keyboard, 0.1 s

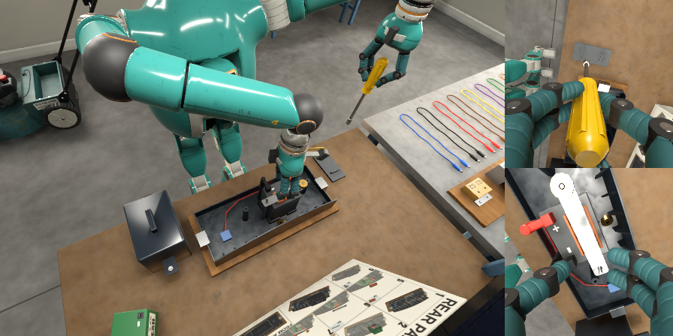R 107 543 317, 0 100 -2, 14 -2 -99, 34, tips 0 -26 145, 12 25 146, -12 25 147. L 327 377 532, 0 100 0, 61 0 -79, 13, tips 0 16 145, 12 -12 145, -12 -16 146. Base. Camera 742, 5 83 55, 100 -6 0

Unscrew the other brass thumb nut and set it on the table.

R> d12 f1 w6 e9 x1 L> x13
